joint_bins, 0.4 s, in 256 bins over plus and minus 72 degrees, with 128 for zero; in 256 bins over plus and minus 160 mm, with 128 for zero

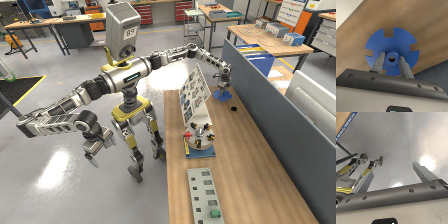R joints 95 78 -81 116 -83 102 16, 360 -349 1102, 0 0 -100, 39 -92 0, 110. L joints 96 77 -118 67 101 -71 -11, 396 588 936, 0 0 -100, -3 100 0, 39. Torso joints 484. Base. Camera 865 -388 1688, -57 48 -67, 69 72 -7

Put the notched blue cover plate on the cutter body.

128 128 128 128 128 128 128 254 147 113 131 135 127 107 159 67 128 128 128 128
